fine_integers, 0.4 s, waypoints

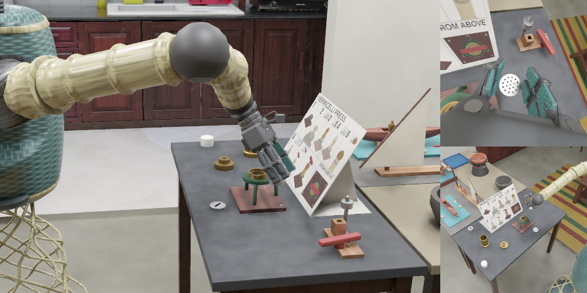R 741 -282 145, 45 -38 -81, -64 -76 0, 44. Camera 79 -1743 791, 30 89 -34, 95 -31 2
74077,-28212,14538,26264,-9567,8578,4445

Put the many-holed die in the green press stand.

72990,-19383,14875,27625,-7048,9024,3468
